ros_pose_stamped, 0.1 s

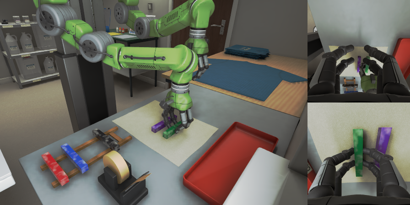R 530 3 21, 0 0 -100, -100 0 0, 13, tips 18 -15 145, 18 15 146, -18 15 146, -18 -15 145. L 471 171 167, 0 0 -100, 100 0 0, 23, tips 18 20 147, 18 -19 146, -18 -19 146, -18 19 146. Base. Camera 849 -459 425, -60 64 -48, 72 69 1
right_pose: {position: {x: 0.5299, y: 0.0028, z: 0.0215}, orientation: {x: 0.706, y: -0.708, z: 0.000, w: 0.001}}
right_gripper: {position: 0.0135}
right_thumb: {thumb_x: 0.0184, thumb_y: -0.0147, thumb_z: 0.1455}
right_index: {index_x: 0.0184, index_y: 0.0148, index_z: 0.1458}
right_middle: {middle_x: -0.0184, middle_y: 0.0146, middle_z: 0.1456}
right_ring: {ring_x: -0.0184, ring_y: -0.0148, ring_z: 0.1454}
left_pose: {position: {x: 0.4712, y: 0.1709, z: 0.1671}, orientation: {x: -0.709, y: -0.705, z: 0.001, w: 0.001}}
left_gripper: {position: 0.0232}
left_thumb: {thumb_x: 0.0184, thumb_y: 0.0200, thumb_z: 0.1469}
left_index: {index_x: 0.0184, index_y: -0.0192, index_z: 0.1462}
left_middle: {middle_x: -0.0184, middle_y: -0.0192, middle_z: 0.1462}
left_ring: {ring_x: -0.0184, ring_y: 0.0193, ring_z: 0.1464}
base: {forward: 0.0000, left: 0.0000, turn_left: 0.000}

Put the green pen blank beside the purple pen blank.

right_pose: {position: {x: 0.5296, y: 0.0015, z: 0.0198}, orientation: {x: 0.706, y: -0.708, z: 0.000, w: -0.002}}
right_gripper: {position: 0.0000}
right_thumb: {thumb_x: 0.0184, thumb_y: 0.0073, thumb_z: 0.1344}
right_index: {index_x: 0.0184, index_y: -0.0182, index_z: 0.1268}
right_middle: {middle_x: -0.0184, middle_y: -0.0172, middle_z: 0.1268}
right_ring: {ring_x: -0.0184, ring_y: 0.0172, ring_z: 0.1275}
left_pose: {position: {x: 0.4710, y: 0.1706, z: 0.1672}, orientation: {x: -0.709, y: -0.705, z: 0.001, w: 0.001}}
left_gripper: {position: 0.0237}
left_thumb: {thumb_x: 0.0184, thumb_y: 0.0201, thumb_z: 0.1469}
left_index: {index_x: 0.0184, index_y: -0.0196, index_z: 0.1463}
left_middle: {middle_x: -0.0184, middle_y: -0.0196, middle_z: 0.1463}
left_ring: {ring_x: -0.0184, ring_y: 0.0203, ring_z: 0.1463}
base: {forward: -0.0001, left: 0.0000, turn_left: 0.000}
